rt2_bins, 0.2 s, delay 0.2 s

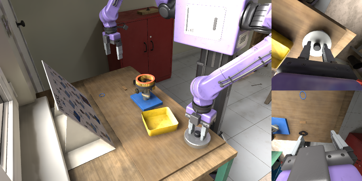R 416 -353 192, 0 0 -100, 0 -100 0, 94. L 491 227 44, 0 0 -100, -1 100 0, 40. Base. Camera 1010 465 606, -56 -62 -55, -71 70 -6

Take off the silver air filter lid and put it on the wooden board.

0 128 128 128 128 128 128 0 128 128 143 128 128 128 147 128 128 128
